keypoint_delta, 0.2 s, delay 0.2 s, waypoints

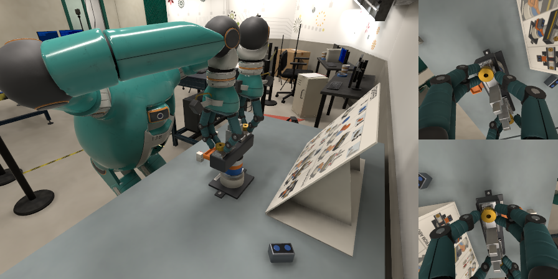R 23 262 434, 0 100 0, -73 0 68, 22, tips 0 -21 145, 12 18 145, -12 18 146. L 102 263 539, 0 100 0, 48 0 -88, 22, tips 0 19 144, 12 -21 146, -12 -19 146. Base. Camera 433, -1 50 87, 100 2 0

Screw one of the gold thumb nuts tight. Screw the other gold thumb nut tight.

R500500502506499533495499466t500503501i500497502m500497501 L500500501517500530483500472t500498501i500499500m500503501 B500499500
